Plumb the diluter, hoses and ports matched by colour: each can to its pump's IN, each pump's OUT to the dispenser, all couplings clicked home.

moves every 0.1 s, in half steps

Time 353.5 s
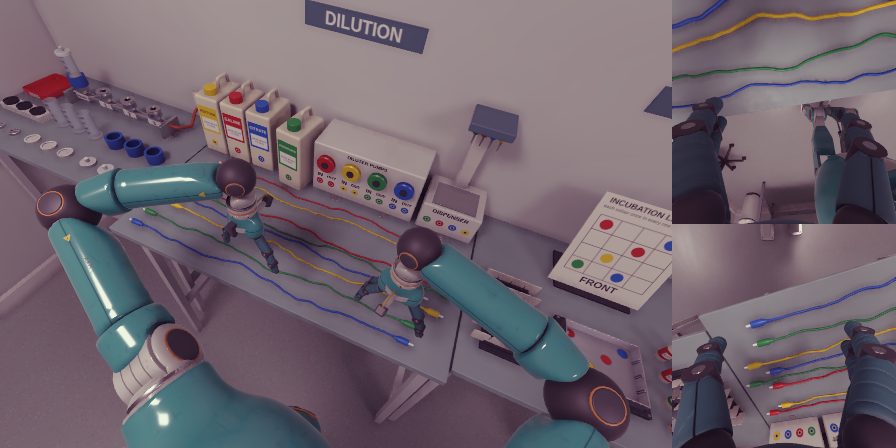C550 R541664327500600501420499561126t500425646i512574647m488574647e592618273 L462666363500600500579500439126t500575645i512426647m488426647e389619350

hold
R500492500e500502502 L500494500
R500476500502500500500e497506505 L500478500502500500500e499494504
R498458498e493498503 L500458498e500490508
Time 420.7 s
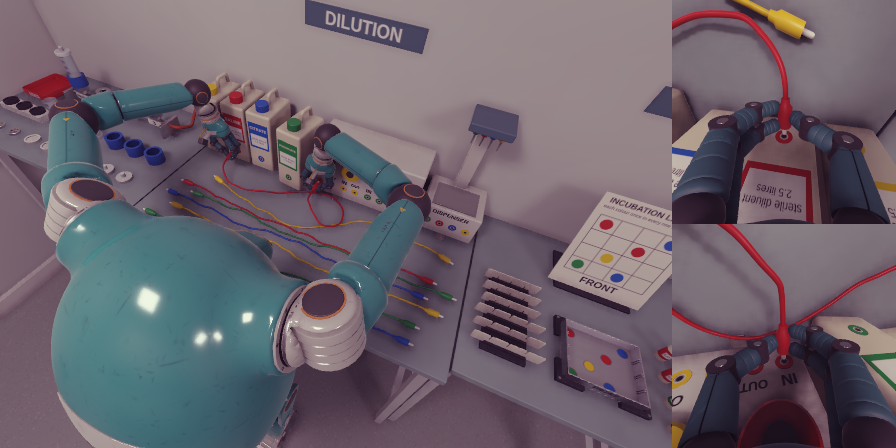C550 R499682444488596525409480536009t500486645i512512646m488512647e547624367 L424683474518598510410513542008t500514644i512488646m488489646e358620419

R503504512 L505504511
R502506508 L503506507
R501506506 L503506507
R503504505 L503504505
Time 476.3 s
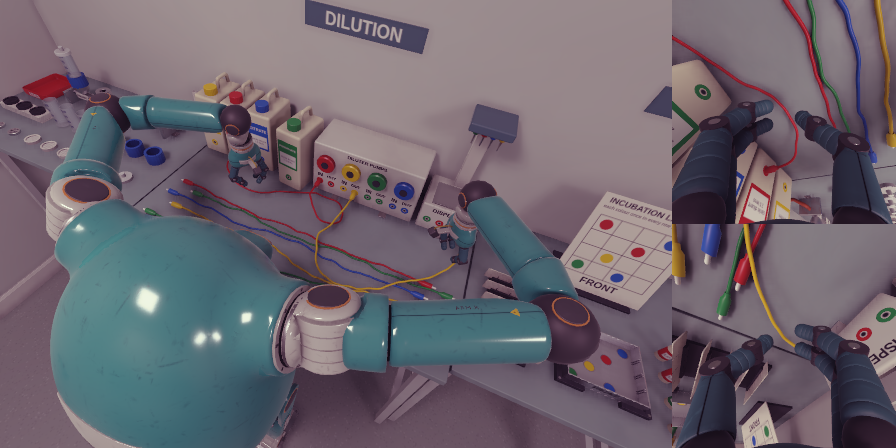C550 R590673375515598511488490599023t500479645i512520646m488519646e585606294 L445675435499598517418509443023t500521645i512480647m488480646e374619426

R464506475495544504500 L379502534496458500500
R464506475495544503500 L380500536496460502500
R465514477496542502500 L378500536495460503500
R470520478496540502500e500498504 L380500536496460502500
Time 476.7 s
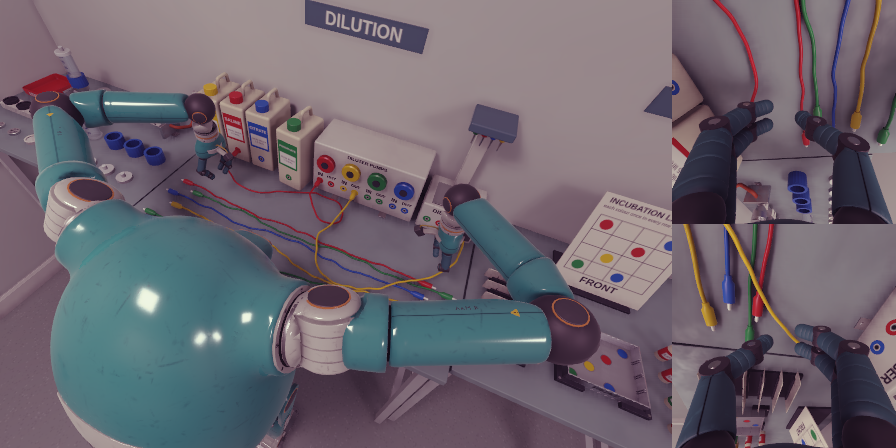C550 R583675369515599504520493598023t500479645i512520646m488519646e585606294 L419675443493599513439506421023t500521645i512480647m488480646e353614416

R474528481496538502500 L380504536496462502500
R478532486496534502500 L383512534496466502500
R486536489497524503500 L405532528498478501500
R493530494501512502500 L433546522501490502500
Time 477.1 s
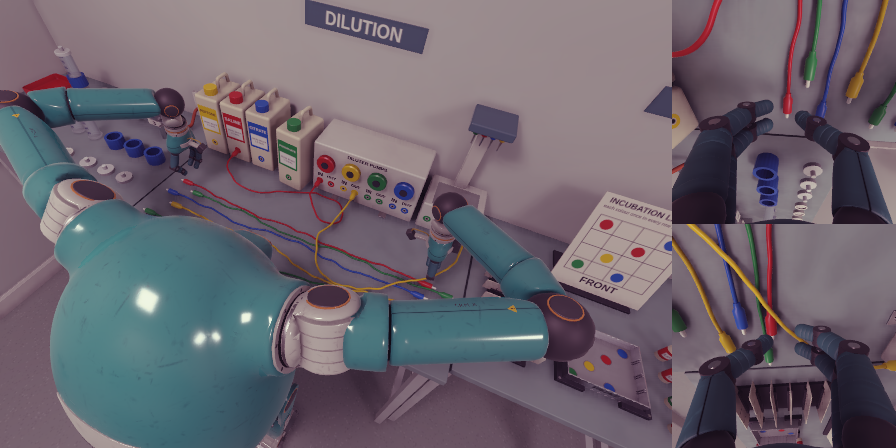C550 R579682366514599499540496591023t500479645i512520646m488519646e585607296 L396679449491599509457504410023t500521645i512480647m488480646e340608405

R499522498500504500500 L464546512
R500516500 L486538504
R500510500 L498526501500500500500
R500506500 L500516500
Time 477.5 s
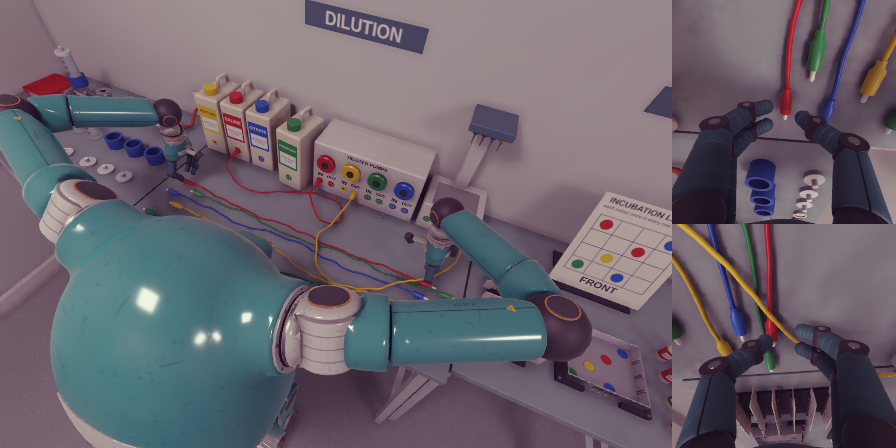C550 R579685366514599498541496591023t500479645i512520646m488519646e585609296 L393686450490599509458504410023t500521645i512480647m488480646e339610404

hold
L500502500
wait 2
L502508499
L501518497
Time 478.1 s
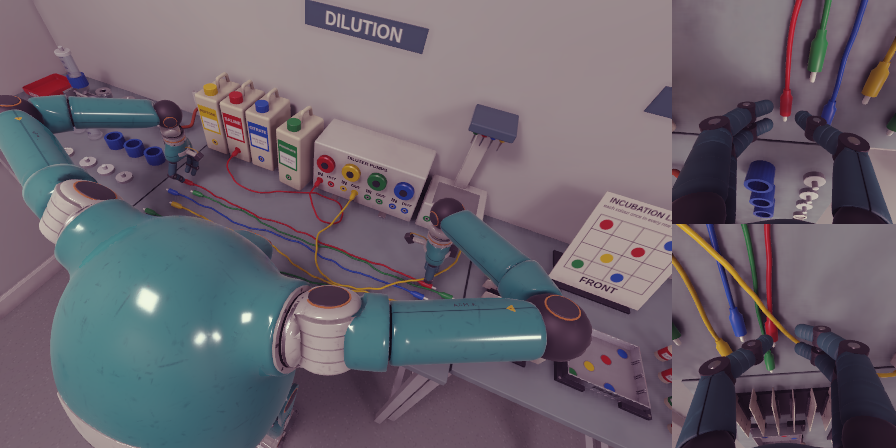C550 R579685366514599499541496591023t500479645i512520646m488519646e585609296 L393688450490599509458504410023t500521645i512480647m488480646e339611404

L501524497e504502505
L502524499
L502520499
L500518500
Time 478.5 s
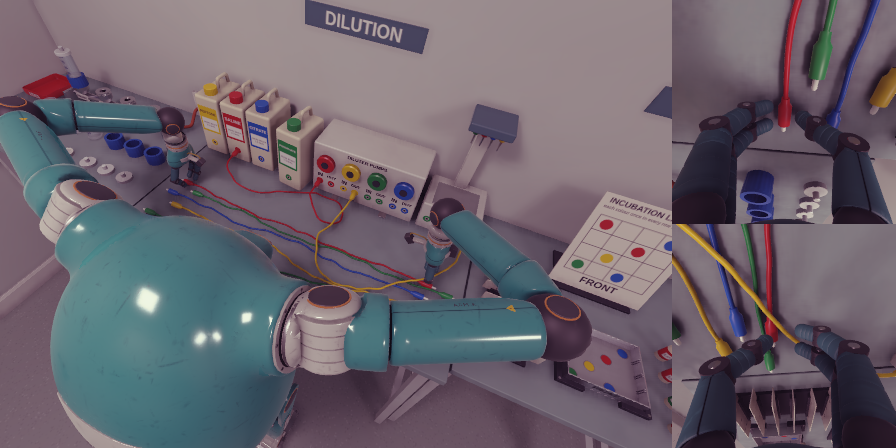C550 R579685366514599499541496591023t500479645i512520646m488519646e585609296 L393693449490599509458504410023t500521645i512480647m488480646e340612405

L500510500
L500504500
L500504500
Lt500500501
hold
L500504500
Rt500504500i500497500m500496500
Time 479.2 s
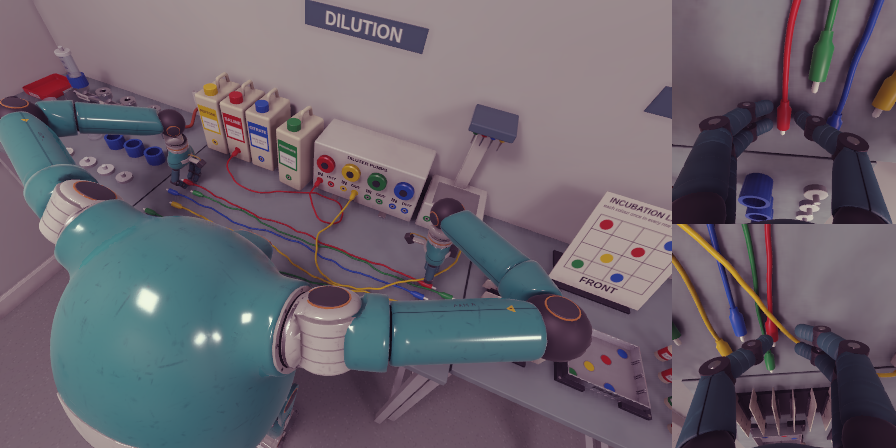C550 R579685366514599499541496591023t500479645i512520646m488519646e585609296 L393694449490599509458504410023t500520645i512480647m488480646e340613405

R511502495500502500500t500505500i500496500
R521504488500506500500t500505500i500496500m500495500
R529506482500510500500i500496500
R534508478500510500500t500511495i500492497m500492497
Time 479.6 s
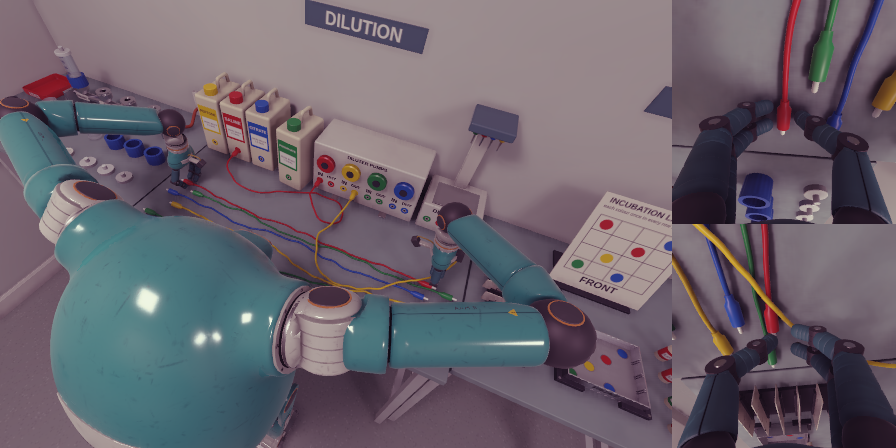C550 R583686363514599498546496589012t500485645i512515646m488514646e585608294 L393693449490599509458504410023t500520645i512480647m488480646e340613405

R535510480500508500500t500501500i500498500m500499500 Lt500501501
R531512481500508500500t500509497i500494498m500493498
R519516489t500495503i500502502m500502502
R506520495t500496502
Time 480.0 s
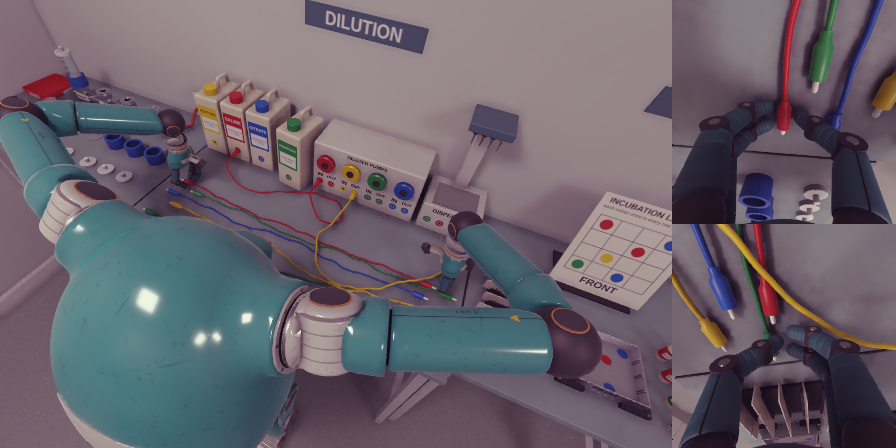C550 R589689360513599497549496587005t500489644i512511646m488511646e585608290 L393693449490599509458504410023t500520646i512480647m488480646e340613405

R502518499m500504501
R500512500
Rt500498500
hold
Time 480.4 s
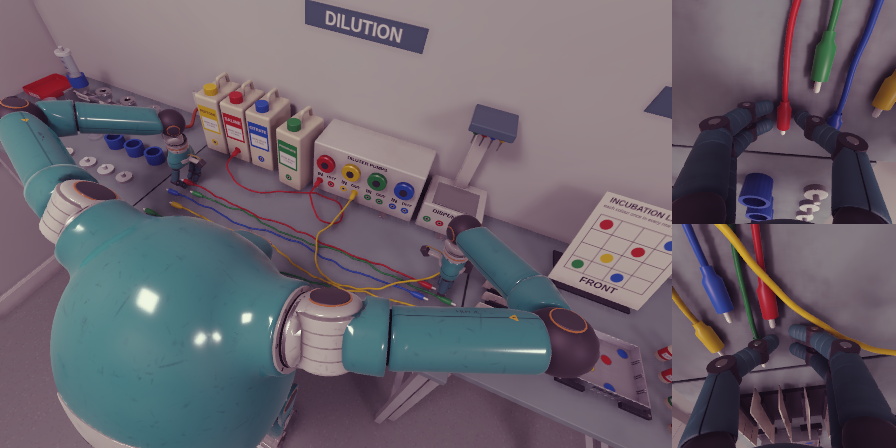C550 R589691359513599497549496587011t500486645i512513647m488514646e585609291 L393693449490599509458504410023t500520646i512480647m488480646e340613405

R501500502
Lt500502500
hold
Rt500497500i500503500m500503500
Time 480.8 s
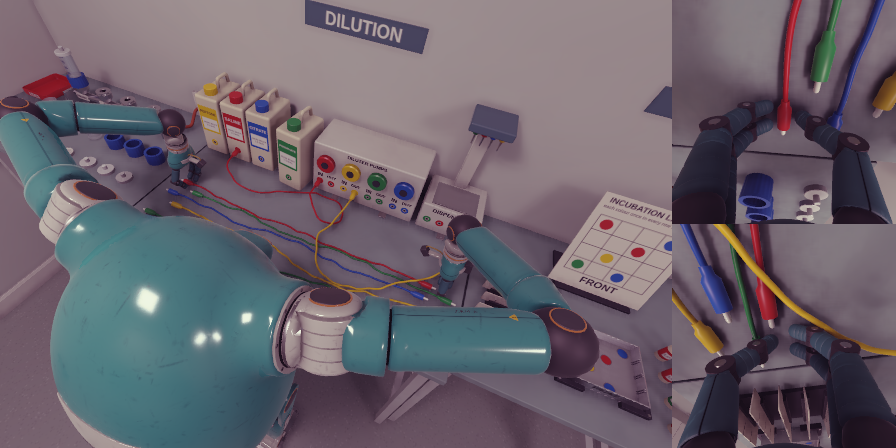C550 R589692360513599497549496587011t500485645i512513647m488514646e585609291 L393694449490599509458504410023t500521645i512480647m488480646e340613405

R498500501t500494500i500506500m500506500
R497500499 Lt500501501
R497500499i500504500
R497500499
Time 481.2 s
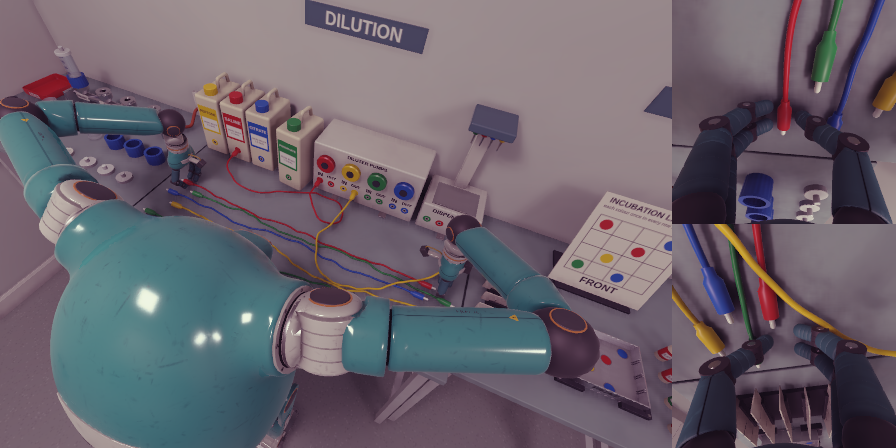C550 R588691359513599497549496587022t500479645i512519647m488519646e585609291 L393693449490599509458504410023t500521645i512480647m488480646e340613405

R491500500
R484500499
R477500502
R470500507
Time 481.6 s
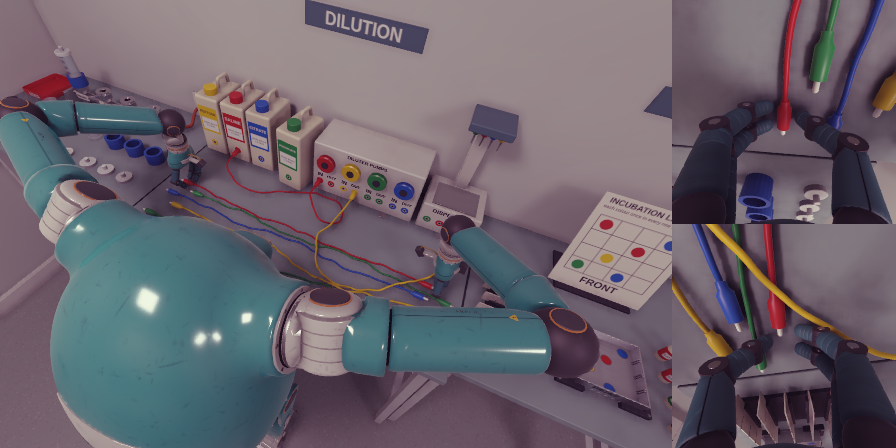C550 R585692359514599497549496587023t500479645i512519647m488520646e585609291 L393693449490599509458504410023t500521645i512480647m488480646e340613405

R467500511
R469500514
R474500514
R479500512
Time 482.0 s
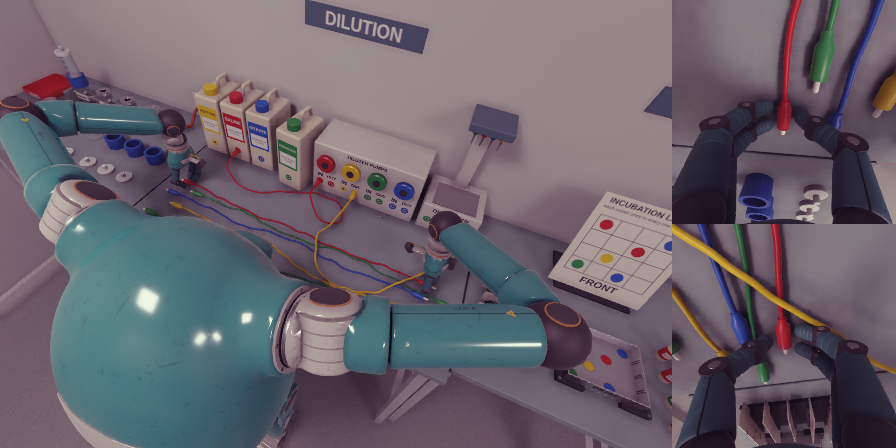C550 R578692362514599497549496587023t500479645i512520647m488520646e585611294 L393693449490599509458504410023t500521645i512480647m488480646e340613405

R488500508
R493500503
R496500502
hold
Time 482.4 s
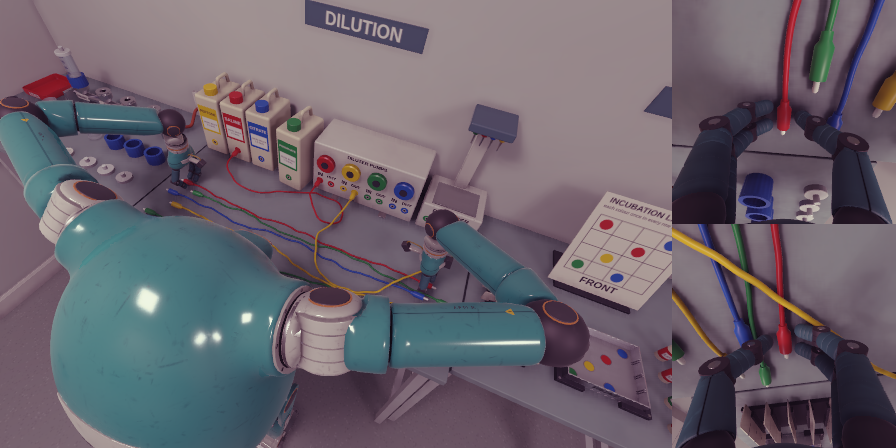C550 R577691363513599497549496587023t500479645i512520647m488520646e586611295 L393693449490599509458504410023t500521645i512480647m488480646e340613405

hold
hold
R501504502t500502500i500497499m500498500 L498506501t500498501i500502500m500502500
R503506501t500504500i500494500m500495500 Lt500495500i500505500m500505500
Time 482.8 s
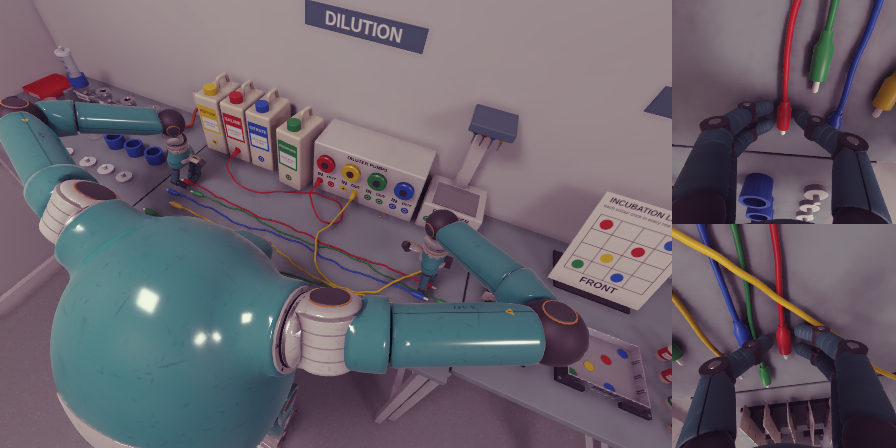C550 R577692363513599497549496587021t500480645i512519646m488519646e586612295 L393693449490599509458504410022t500520646i512481647m488481646e340613405

Rt500504500i500495500
R500504500t500504500i500496500m500495500 L501506502t500494500i500505500m500505500
R500504500t500504500i500495500m500495500 Lt500495500i500505500m500505500
Rt500502500i500495500m500495500 Lt500495500i500505500m500505500
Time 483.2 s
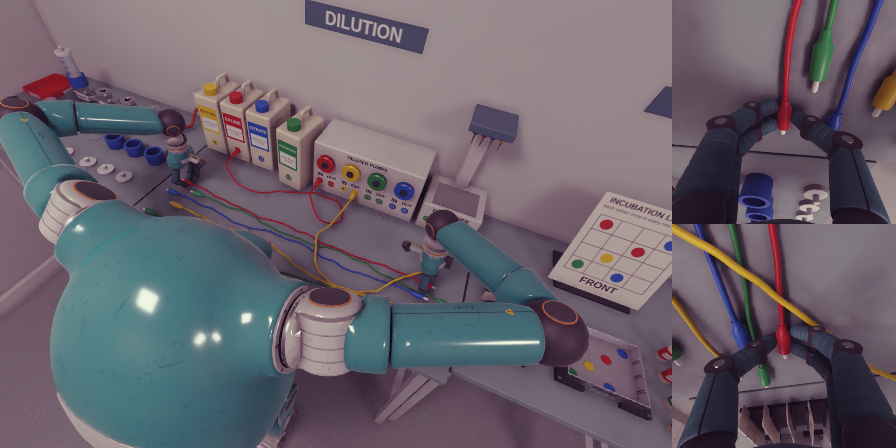C550 R577692363514599498549495587013t500484646i512514647m488514647e586612295 L393693449490599509458504410013t500516646i512486647m488486647e340613405

Rt500499500i500495500m500501500 Lt500498499i500501499m500501499
Rt500502499i500499499m500498499 Lt500487494i500510496m500509496
Rt500514495i500490496m500489496 Lt500475487i500519491m500518492
Rt500526487i500481491m500480491 Lt500468481i500525487m500524488
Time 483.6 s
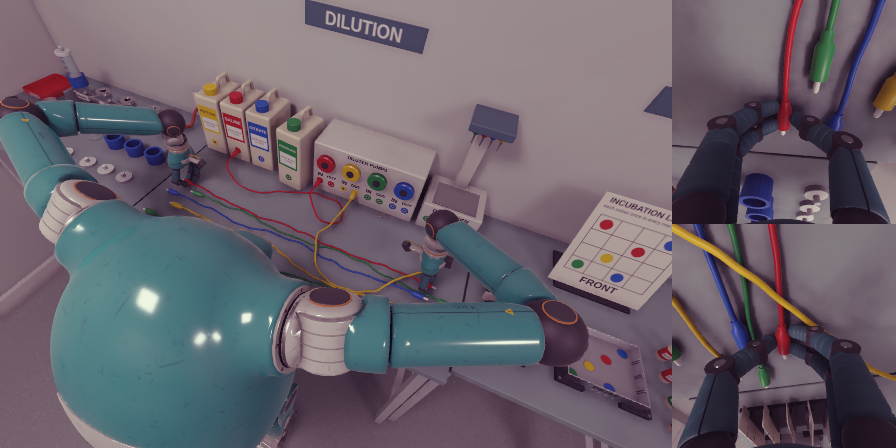C550 R577692363513599498549495587010t500485645i512513646m488513647e586612295 L393694450490599509458504410009t500514645i512487646m488488646e340613405

R499500498t500532481i500475488m500474487 L500500500m500524488
R500494500 L501494502t500470482
R501478506 L503478503
R501464511 L506470504t500477486i500522489
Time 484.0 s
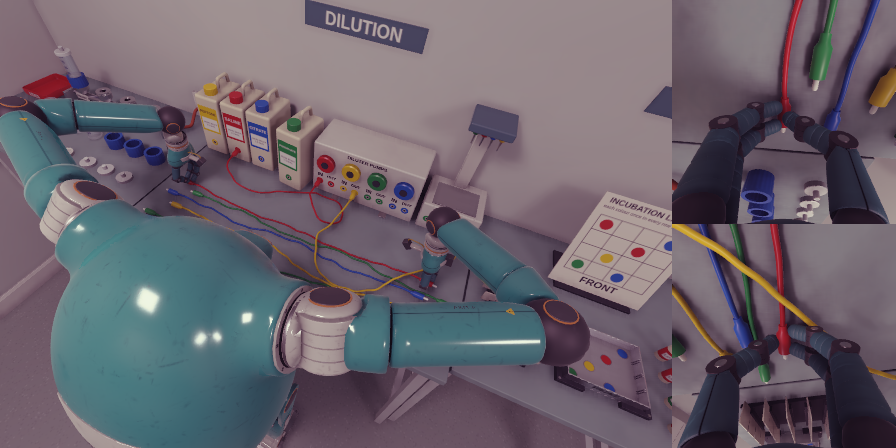C550 R577689364513599497549496587008t500487644i512512646m488512646e586611295 L394691450490599509457504410000t500507642i512490645m488490645e340612405

R501458517 L510460513
R503462521e499486516 L514460516
R503478516 L511476510
R501492506
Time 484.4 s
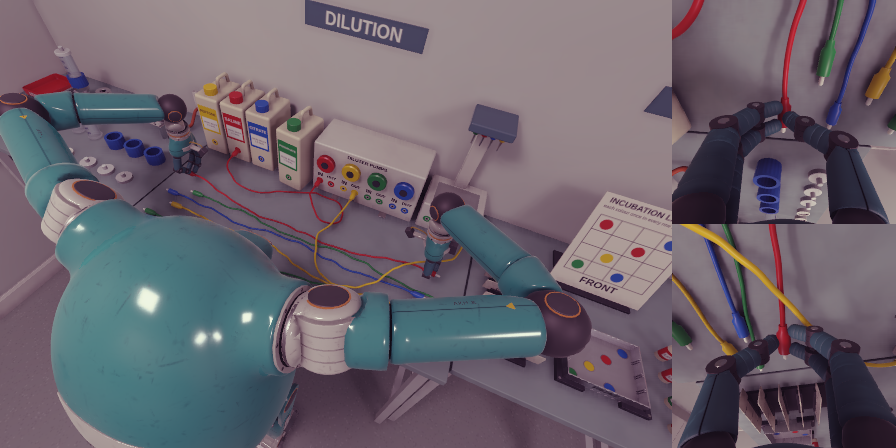C550 R578682367513599497549496587008t500487644i512512646m488512646e585608297 L396684452490599509458504410000t500507642i512490645m488491645e341611406

hold
R500500500
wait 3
R500502500
hold
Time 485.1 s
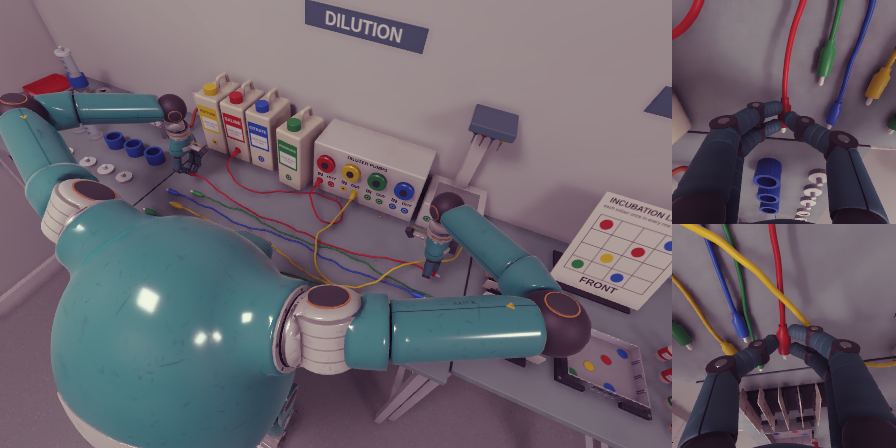C550 R578682367513599497549496587008t500487644i512512646m488512646e585608297 L396684452490599509458504410000t500507642i512490645m488491645e341611406

hold
hold
R506482513 L503482507
R513462527500498500500 L509462514500502500500
R521454545500488500500 L523454520500512500500
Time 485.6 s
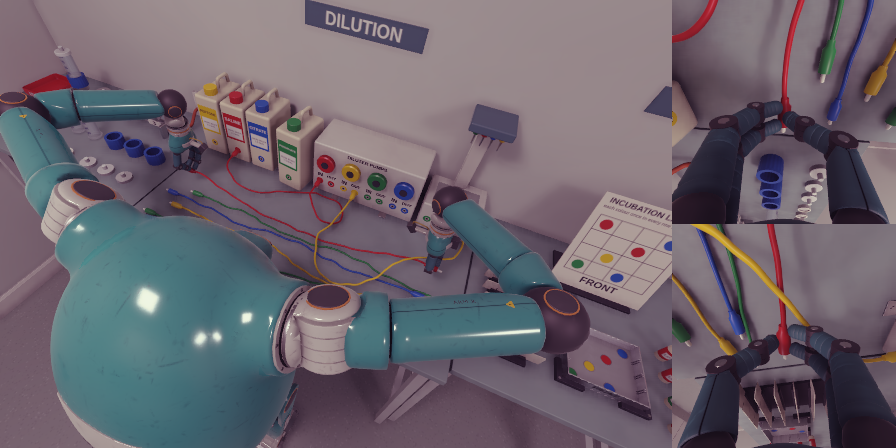C550 R579678370513599498549496587008t500487644i512512646m488512646e585608299 L397680454490599509457504410000t500507642i512490645m488491645e342610407

R526460556500474500500 L542460520500524500500
R522478554503462501500 L576478502501536502500
R517494541504454500500 L604494478503544501500
R513504527504450498500 L613502463503546501500
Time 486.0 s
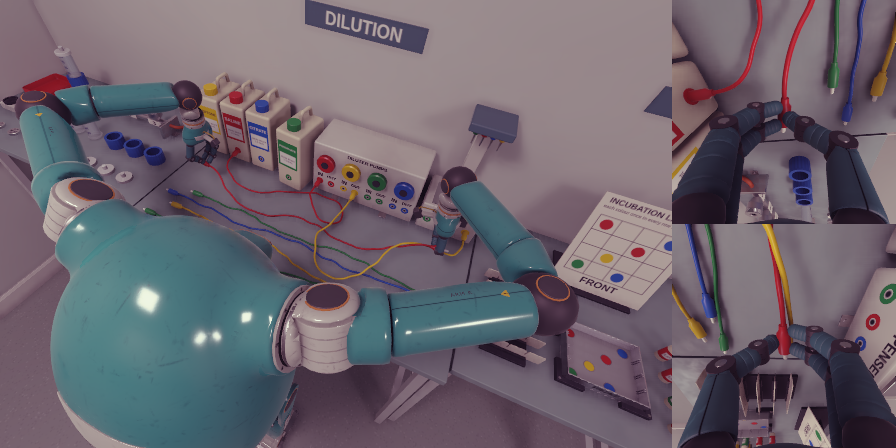C550 R584673381513599502525494597008t500487644i512512646m488512646e585609305 L412675454492599512436504423000t500507642i512490645m488491645e350613414

R507504521502448499500 L610502461503546501500e560518540
R505504515503450501500 L607504460503546501500
R504504514504450500500 L604504459502546499500
R506502513504450500500 L602502459502546499500
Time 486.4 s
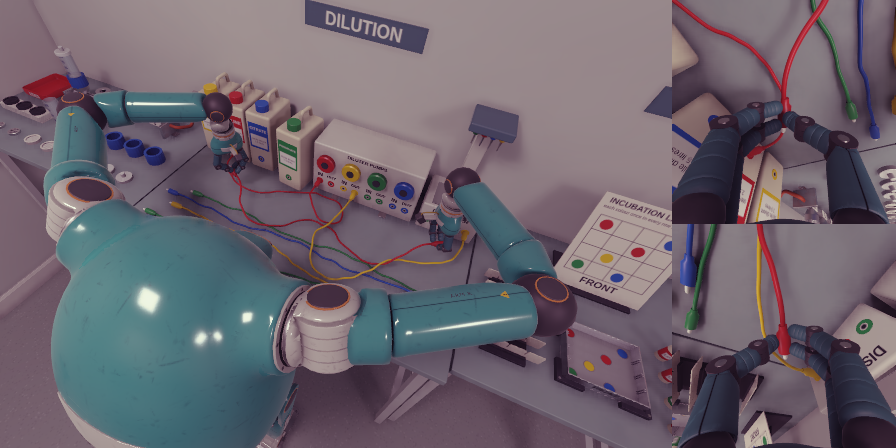C550 R585674385512599509487492599008t500487644i512512646m488512646e585610305 L435675446497599516414505450000t500507642i512490645m488491645e364617422

R506502513503450501500 L600504458502546499500
R506504513503450501500e499496498 L601504460503546501500
R504504514503450501500 L601504460503546501500
R506502513503450501500 L602502459502546499500
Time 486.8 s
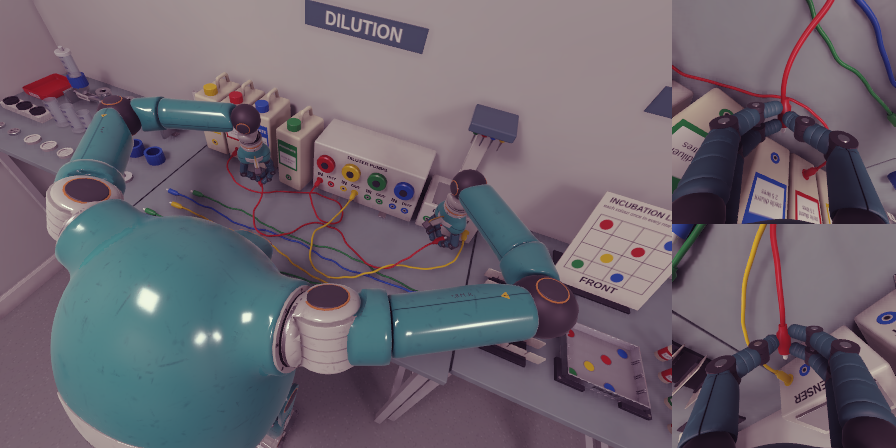C550 R586674388507599515452490587008t500487644i512512646m488512646e585610304 L457676437502598518402505482000t500507642i512490645m488491645e381621427

R504504514503450501500 L603504457502546499500
R504504514504448500500 L606502458503544501500e597502506
R507504515503448501500 L610502461503546501500e601498500
R509508520503450501500 L616508469502546499500
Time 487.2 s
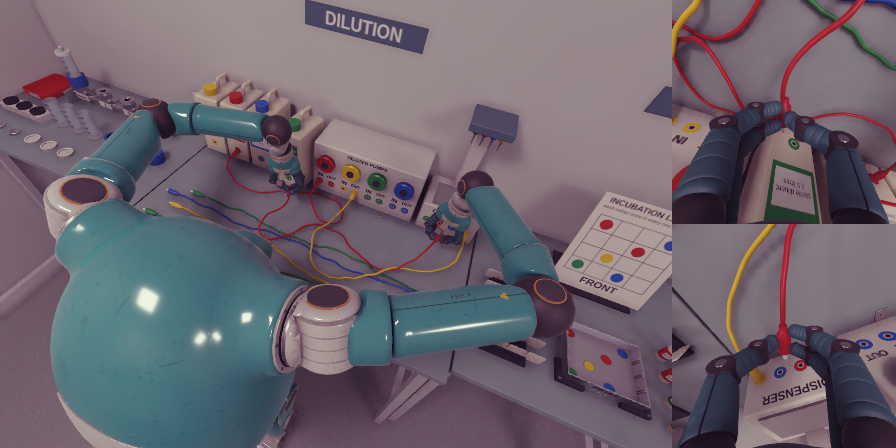C550 R587675391500598519423488562008t500487644i512512646m488512646e585611305 L480676428507598517402504517000t500507642i512490645m488491645e402622429

R510514526503452501500 L616516484502544499500
R512520530502466499500 L599524514502530499500
R514524531502482499500 L573528539502516499500
R512522525502492499500 L543526546
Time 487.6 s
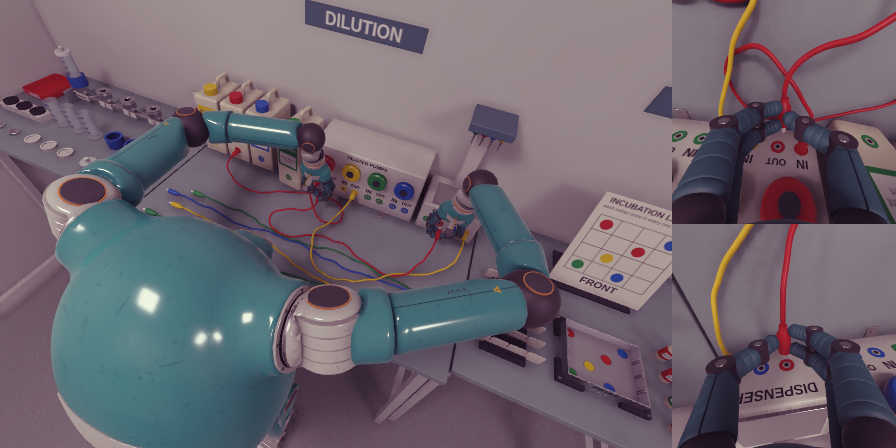C550 R590679397495598520409487540008t500487644i512512646m488512646e585616311 L502681430511598516408504540000t500507642i512490645m488491645e421624425

R507516519 L522518538501502497500
R503510512 L510512526
R503506505 L504508514
L501504506
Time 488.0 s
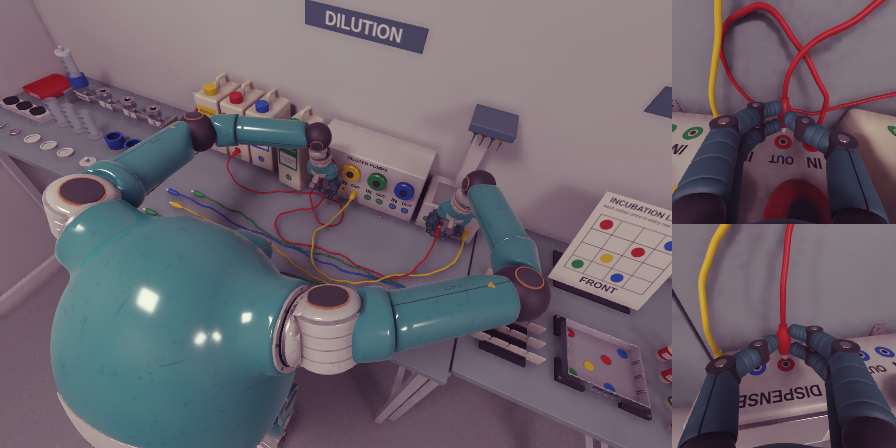C550 R591681400495598520409487539008t500487644i512512646m488512646e584618314 L505684436512598516409504541000t500507642i512490645m488491645e424626424

L501500502
R500500500
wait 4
R500498500
hold
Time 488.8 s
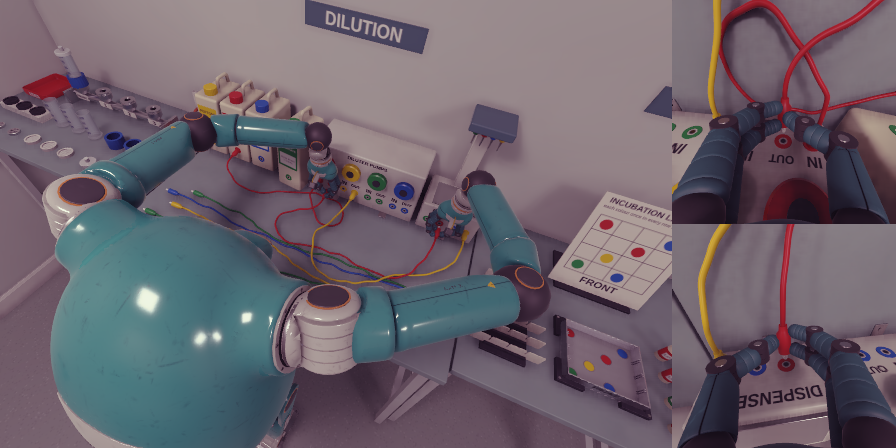C550 R591681400495598520409488539008t500487644i512512646m488512646e584618314 L505684436512598516409505541000t500507642i512490645m488491645e424626424

R500498500
hold
hold
L493498494
L484496485501498502500
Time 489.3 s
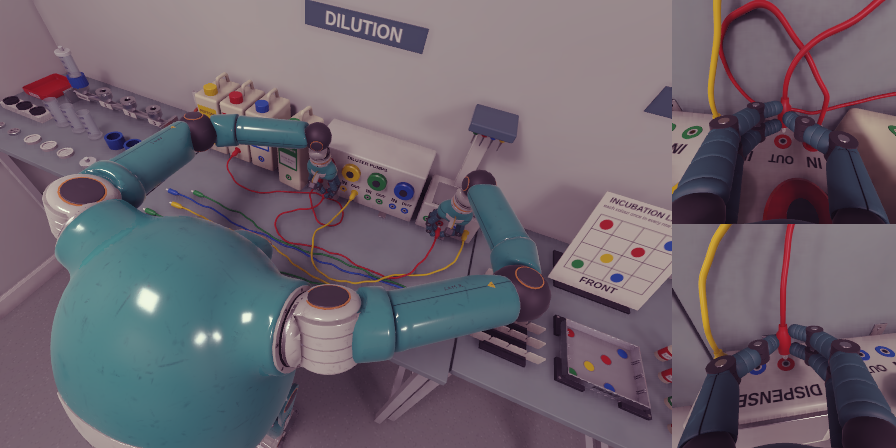C550 R591681400495598520409488539008t500487644i512512646m488512646e584618314 L505684436512598516409505541000t500507642i512490645m488491645e423626424

L475494474498492501500
L464494470496484502500
L453494473496476502500
L442498478495470503500e457496511
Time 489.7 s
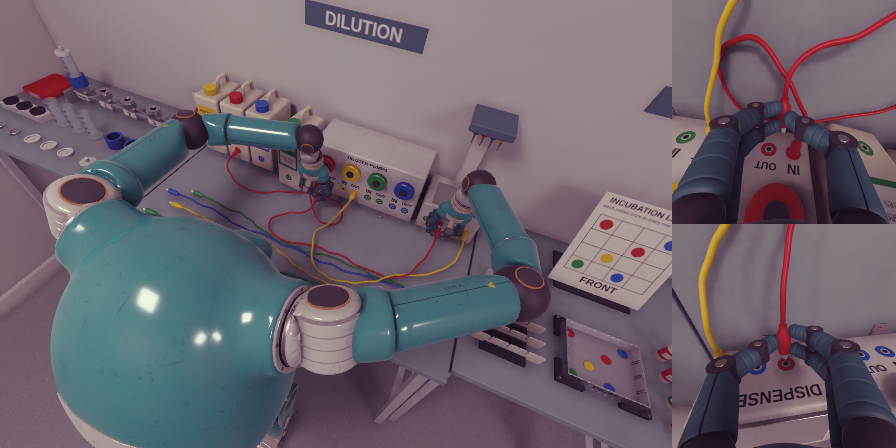C550 R591681400495598520409487539008t500487644i512512646m488512646e584618314 L497683430509598516405504530000t500507642i512490645m488491645e417626426

L436502485494468501500
L435504488494468501500
L439514491495472503500
L447524494495476503500
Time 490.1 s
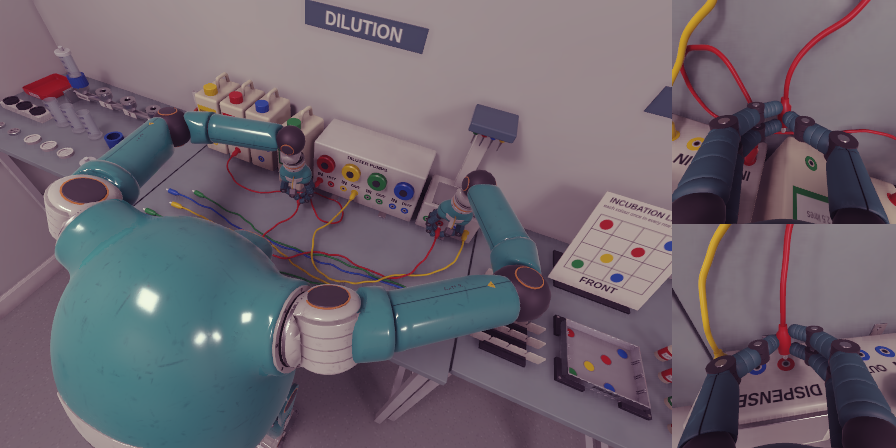C550 R591681400495598520409487539008t500487644i512512646m488512646e584618314 L483684427505599514400504507000t500507642i512490645m488491645e406627428

L468532497496486502500
L488534499
L497528499
L500520500
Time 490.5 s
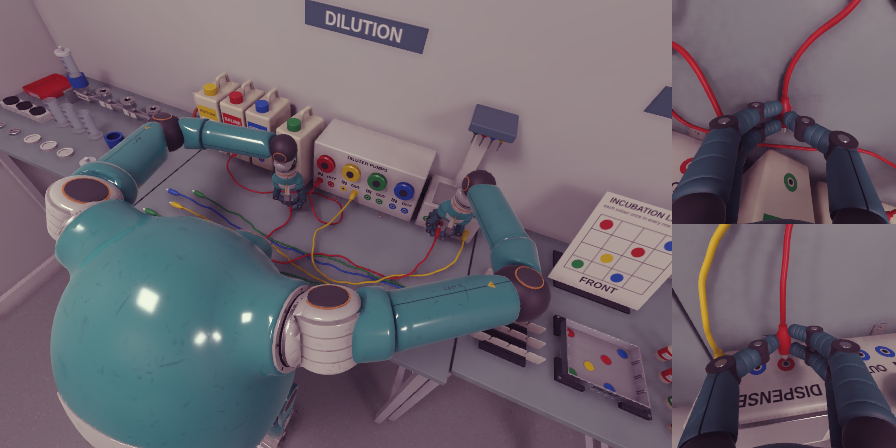C550 R591681400495598520409488539008t500487644i512512646m488512646e584618314 L479691427504599513400504501000t500507642i512490645m488491645e403631428

hold
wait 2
L500502500t500480488i500518491m500518491
Lt500492496i500508496m500507496
L500504500t500508502i500495500m500495500
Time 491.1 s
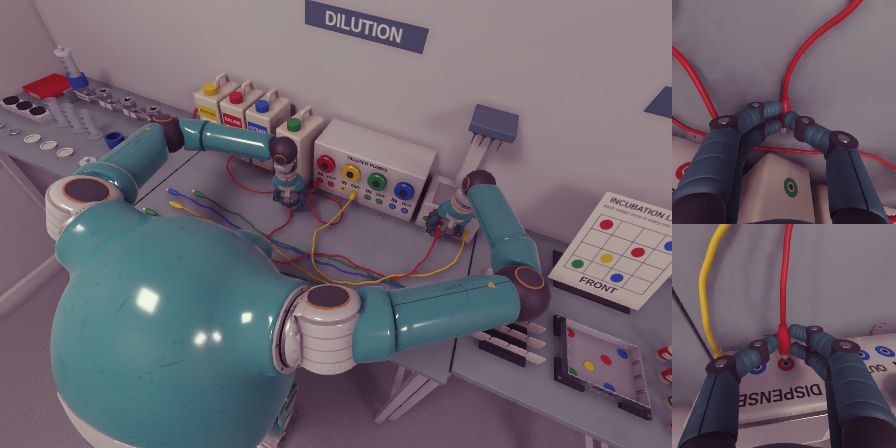C550 R591681400495598520409488539008t500487644i512512646m488512646e584618314 L479692427504599513400504501000t500507642i512490645m488491645e403631428

L500506500t500514504i500490502m500490502
L500508500t500516504i500488502m500488502
L500506500t500513503i500492502m500491502
L500504500t500506501i500497501m500497501
